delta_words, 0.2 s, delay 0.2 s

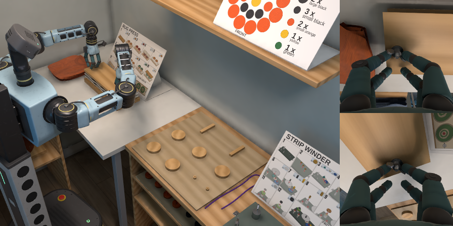R -218 1148 1621, 2 100 -8, 96 0 26, 18, tips 18 -17 131, 19 17 131, -19 17 131, -19 -17 131. L -427 1150 1865, -6 100 -5, 63 0 -77, 18, tips 19 17 131, 19 -17 131, -19 -16 131, -19 16 131. Base. Camera 1257, 1 63 78, 100 -1 0

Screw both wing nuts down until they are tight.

R left 18 down 1 away 4 cw 61 close 3t501502500i500498499m500500500r500500500 L left 3 away 3 cw 13 close 1t500499500i500500499m500500500r500500500 B500500500
